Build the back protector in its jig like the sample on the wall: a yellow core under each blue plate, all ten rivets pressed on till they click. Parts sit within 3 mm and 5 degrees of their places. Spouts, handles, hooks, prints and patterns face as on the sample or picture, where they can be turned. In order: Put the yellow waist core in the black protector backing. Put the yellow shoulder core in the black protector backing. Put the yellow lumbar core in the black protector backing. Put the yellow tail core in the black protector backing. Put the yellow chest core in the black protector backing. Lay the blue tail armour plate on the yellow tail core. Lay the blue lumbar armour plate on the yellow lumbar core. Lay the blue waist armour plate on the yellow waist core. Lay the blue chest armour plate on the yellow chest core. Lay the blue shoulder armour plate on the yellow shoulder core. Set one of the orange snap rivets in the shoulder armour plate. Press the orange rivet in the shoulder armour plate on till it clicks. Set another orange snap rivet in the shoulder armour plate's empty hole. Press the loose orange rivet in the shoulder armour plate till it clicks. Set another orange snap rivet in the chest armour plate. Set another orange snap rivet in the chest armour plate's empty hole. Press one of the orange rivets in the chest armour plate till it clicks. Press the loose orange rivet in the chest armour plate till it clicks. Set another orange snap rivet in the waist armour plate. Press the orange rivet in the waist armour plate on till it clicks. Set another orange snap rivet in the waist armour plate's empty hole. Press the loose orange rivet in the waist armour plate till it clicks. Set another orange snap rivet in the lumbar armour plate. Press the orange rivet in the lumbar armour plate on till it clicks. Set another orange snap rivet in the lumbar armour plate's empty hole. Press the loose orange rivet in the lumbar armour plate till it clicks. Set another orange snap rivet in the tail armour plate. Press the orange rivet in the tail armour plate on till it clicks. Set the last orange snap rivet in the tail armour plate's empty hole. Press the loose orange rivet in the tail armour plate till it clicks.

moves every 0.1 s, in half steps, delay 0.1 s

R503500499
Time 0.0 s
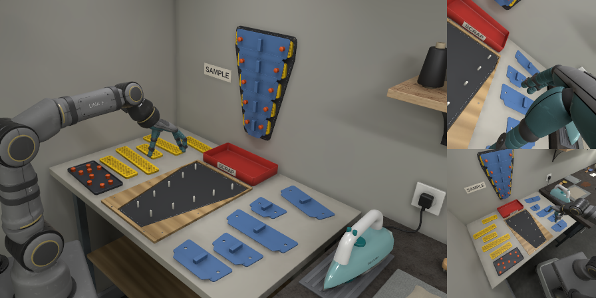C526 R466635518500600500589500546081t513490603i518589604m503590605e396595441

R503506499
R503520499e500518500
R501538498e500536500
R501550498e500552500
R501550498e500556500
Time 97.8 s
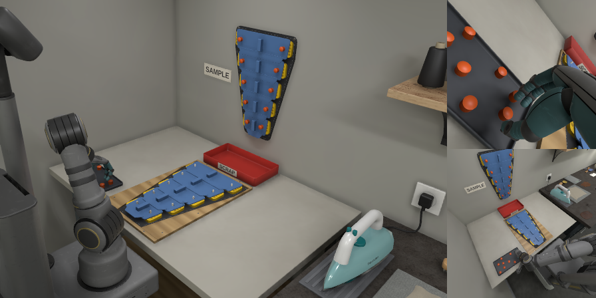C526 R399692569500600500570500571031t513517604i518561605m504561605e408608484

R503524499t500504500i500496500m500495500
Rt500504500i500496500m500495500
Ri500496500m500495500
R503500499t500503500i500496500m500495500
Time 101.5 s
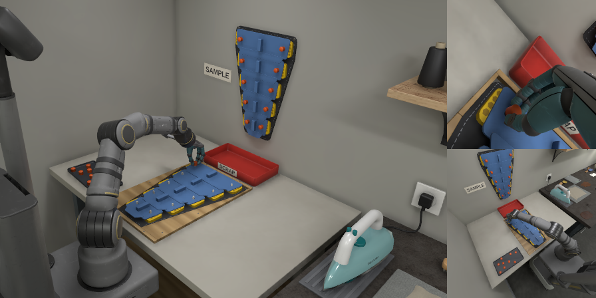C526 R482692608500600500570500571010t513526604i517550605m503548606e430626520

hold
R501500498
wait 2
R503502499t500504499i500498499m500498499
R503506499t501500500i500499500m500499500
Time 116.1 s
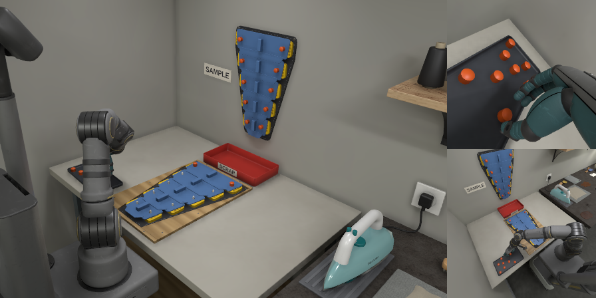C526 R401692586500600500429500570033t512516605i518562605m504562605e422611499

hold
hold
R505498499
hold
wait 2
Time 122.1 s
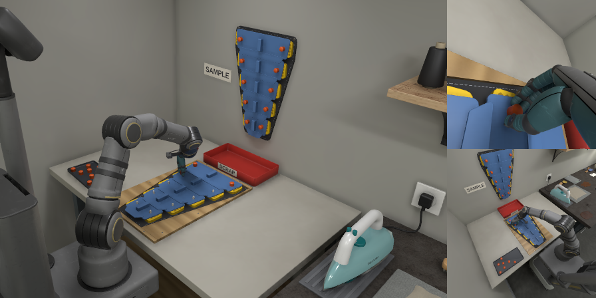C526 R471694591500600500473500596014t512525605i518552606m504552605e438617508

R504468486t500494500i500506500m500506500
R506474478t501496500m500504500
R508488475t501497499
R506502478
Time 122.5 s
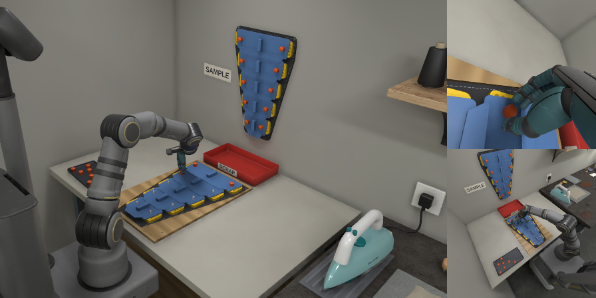C526 R471689589500600500473500596025t512520605i518558606m504558605e437615506

R505512484
R502518492t500501500
R502524497t500501500
R502532497m499501500
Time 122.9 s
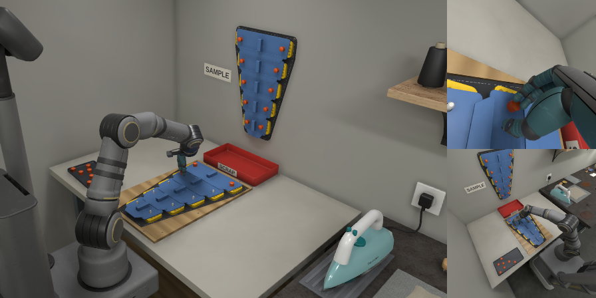C526 R472690586500600501473499596025t513520604i518559606m504557605e437614505

R504534498i499500500
hold
Ri499498499m500504504
Rm500506505
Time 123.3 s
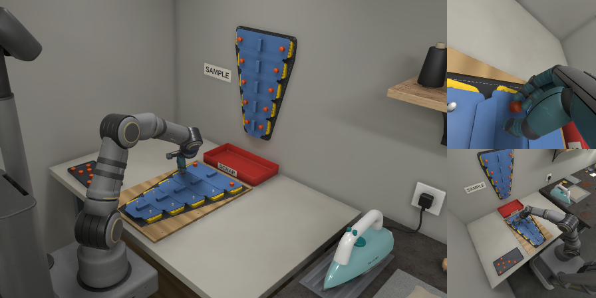C526 R471691587500600502472498596024t513521604i518559606m503554601e438615505

Rm500506506
Ri499498500m500508507
Rm500509507
Rm500510508
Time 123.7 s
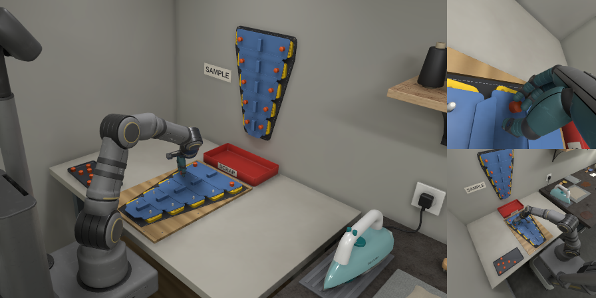C526 R471691587500600502472498596023t513521604i518559605m504554601e438615505

Rm500511508
Ri498497500m499512508
Rm499513508
Rt500499500i498497499m499515507
R505512496t500496500i499500499m499520507
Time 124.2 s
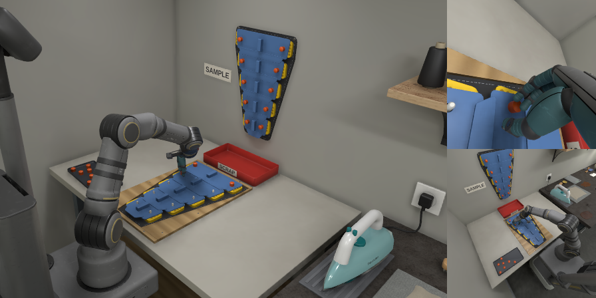C526 R471691587500600502472498596023t513521604i517560606m504554603e438615505

R502492497i499500499m499521507
R472482492493498500500i499500499m499522506
R423480489495494501500m499520504
R376486481497488501500i501501500m500514501
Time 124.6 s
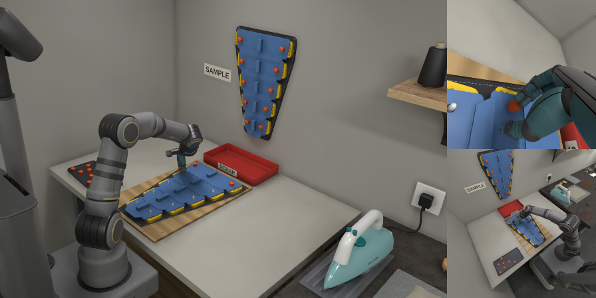C526 R470689586500600500472500596035t513517604i516560605m503570609e437614503

R349488475500486500500m501493497
R339494473500484500500m501487496
R337498472499486502500m500487496
R336500474499486502500
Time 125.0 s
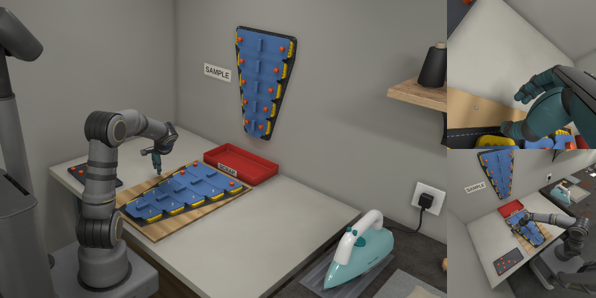C526 R445687582500600500465500594034t513517604i517561605m504566606e431609494

R337500472499486502500
R336500474500484500500m500499500
R337498472500484500500
R339500473500484500500
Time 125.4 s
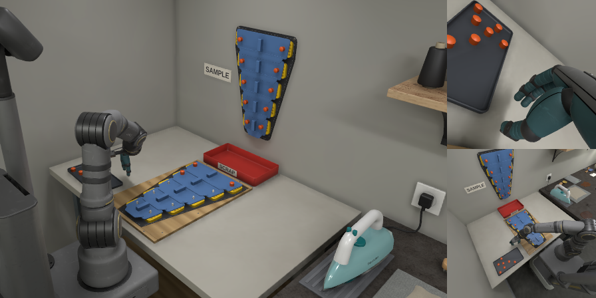C526 R418687578500600500457500590032t513517604i517561605m503562605e427606486

R342504472499486502500
R367516476499488502500
R401530482499490502500
R443530489
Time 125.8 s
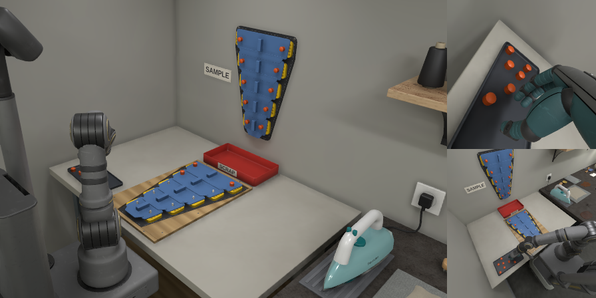C526 R393689574500600499450501587032t513517604i517561605m503562605e424606484

hold
R494508499
hold
hold
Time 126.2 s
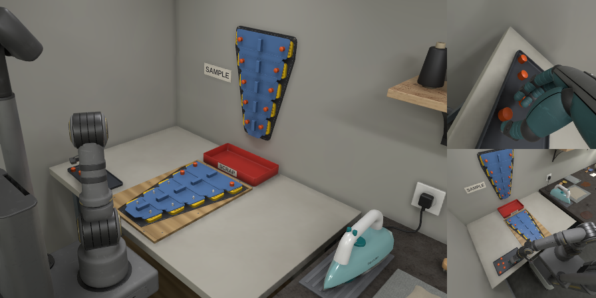C526 R387692573500600499449501586032t513517604i517561605m503562605e422607487

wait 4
R504498500
hold
hold
hold
R502516501t500501500m500499500
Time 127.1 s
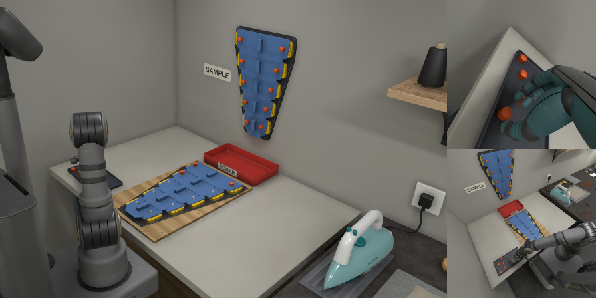C526 R388692573500600499449501586032t513517604i517561605m503562605e422607487

R501532503t500505500i500496500m500495500
R501536503
R501526503502500501500t500505500m500495500
Rt500504500i500496500m500495500
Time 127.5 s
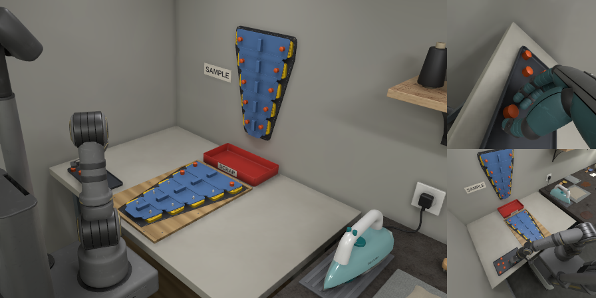C526 R388697574500600499449501586024t513521604i517558605m503557605e422607489

Rt500504500m500495500
Rt500504500i500496500m500495500
Rt500504500i500496500m500495500
R503496499t500504500i500496500m500495500
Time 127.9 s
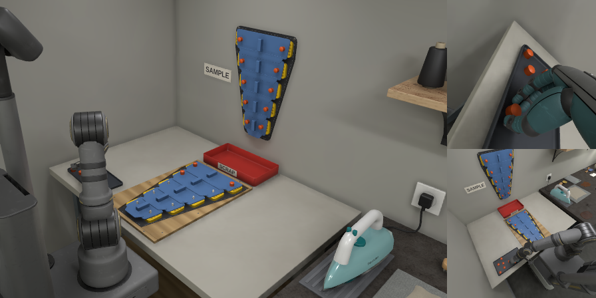C526 R387698574499600500449500586015t513525604i517554605m503552605e421608490

R503490499t499500500i500496500m500495500
R503472499t500501500i501500500m500499500
R511454497500502500500t500506498i500498499m500499499
R545438495500506500500t501511497i500496499m500499499
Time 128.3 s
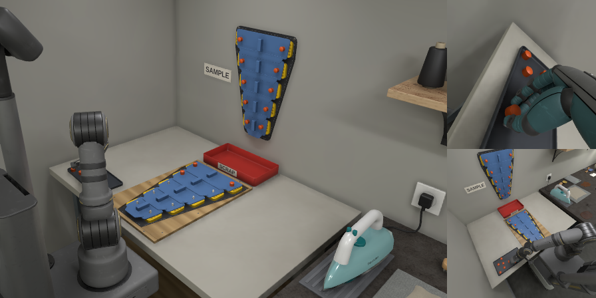C526 R388695574499600500449500586013t513525605i518552605m503549606e422607489

R587434491500510500500t501508498i500497499
R628450488500516500500i500496499m500497499
R654472485500520500500t500506498i499495498
R665490482498522499500t500507498i499494498
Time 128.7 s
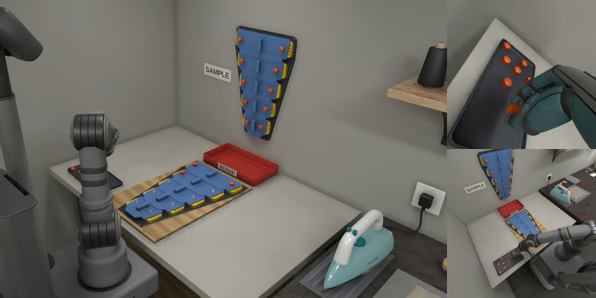C526 R402686572499600500454500589010t513528604i518552605m503549606e425606481

R669498483498522499500
R669500483498522499500t500508498i500495499
R669500483500522500500
R669500483500522500500
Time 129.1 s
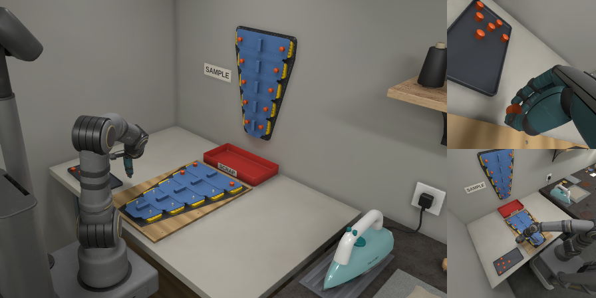C526 R429685569499600500466500594010t513528604i518551605m503548605e428605476

R672500482501522498500
R672500482499522497500
R671500484499524497500
R669500483500524500500e516512563
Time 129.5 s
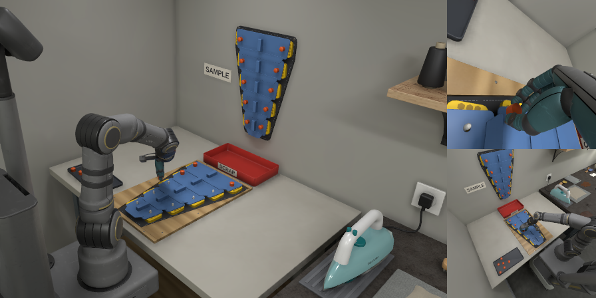C526 R457685566500600500478500598010t513528604i518551605m503549606e430605479

R669500483500524500500e521516573
R666500483500522500500e526524581
R659500484499520497500
R635506485501518498500
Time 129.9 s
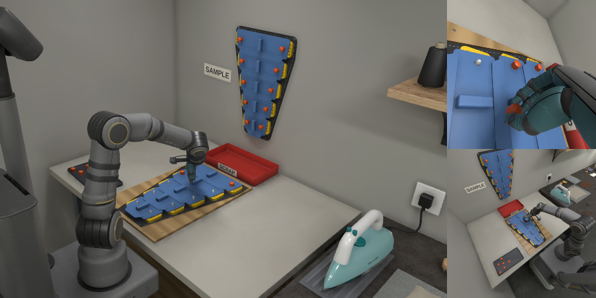C526 R485685563499600500491500600010t513528604i518551605m503549606e434608490

R602510489501514498500
R561510492
hold
R508502498
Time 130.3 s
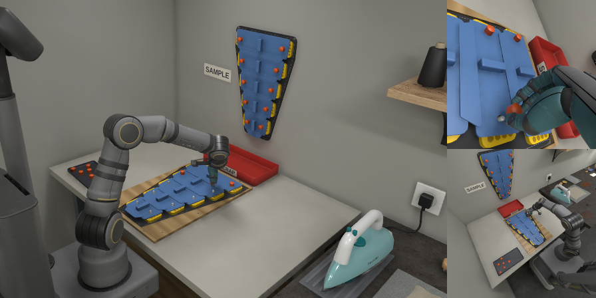C526 R501687561500600500498500600010t513528604i518551605m503549606e440612500

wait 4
R500500500
hold
hold
R498514499
R498526499
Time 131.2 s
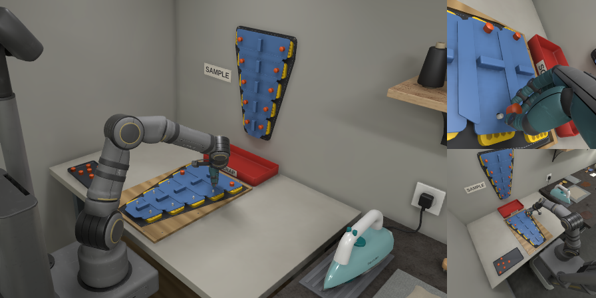C526 R501687561500600500498500600010t513528604i518551605m503549606e441613500

R498532499
R500528500
R500520500t501507498m501497498
R503512499
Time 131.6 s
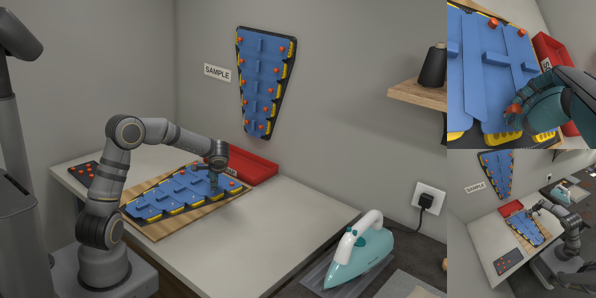C526 R501691561500600500498500600010t513528604i518551605m503549606e441613501

hold
hold
R500500500
hold
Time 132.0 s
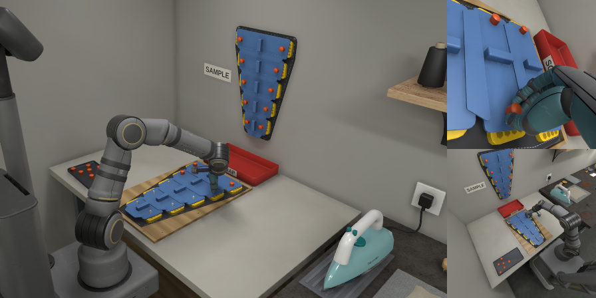C526 R501693561500600500498500600010t513528604i518551605m504548605e442614501

hold
R500504500t500504499i500497499m500499500
R500506500t500501500i500501500m500500501
Rt500499500m500501500
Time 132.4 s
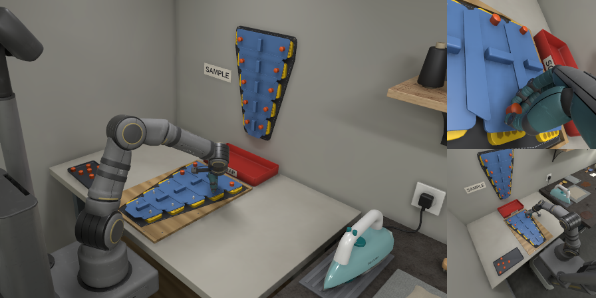C526 R501693561500600500498500600010t513527604i518551605m504548605e442614501

R500500500t500499500i500502500m500502499
R501486498t500498500i500502500m500503499
R500474496t500497500i500503500m500503500
R501468487t500495500i500505500m500507501
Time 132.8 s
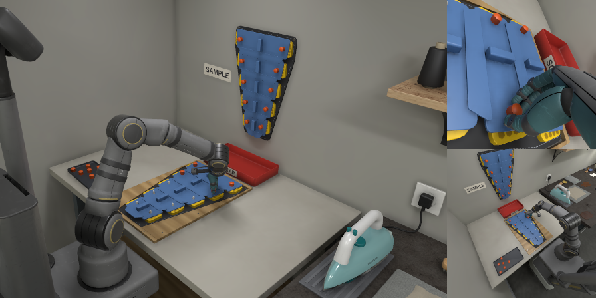C526 R501693561500600500498500600014t513525605i518553605m504551605e442614502

R500474477
R499488474m500505500
R498502476
R499512486
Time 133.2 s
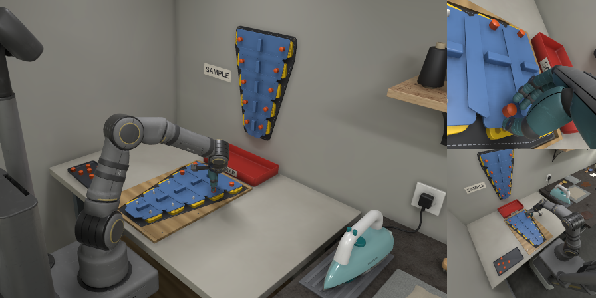C526 R501689559500600500498500600024t513521605i518558605m503557605e441612498

R500518493
R501524498
R501534498497500501500
R502534497
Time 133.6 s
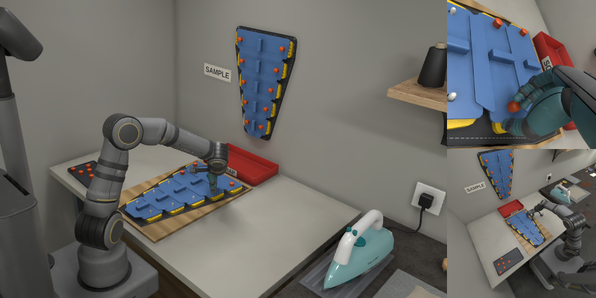C526 R500690557500600501498499600025t513521605i518558605m503557604e441612498

Rm500502502
Ri499500501
Rm500503504
Rm500504504
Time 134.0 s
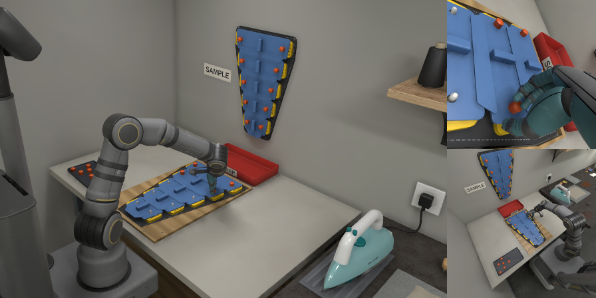C526 R500691557500600502498498600024t513520605i518558605m503556603e441612498

hold
R505518496m500505505
R505500496i498500500m500506505
R490486513495496501500
